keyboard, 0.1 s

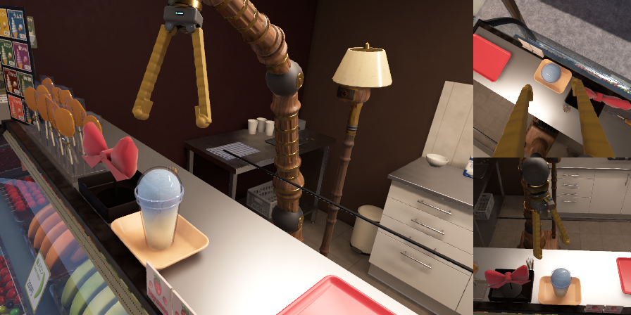R -121 190 669, -6 95 -30, -98 0 19, 114. Camera 466, 3 38 93, 100 -8 0

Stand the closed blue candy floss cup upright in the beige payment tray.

-
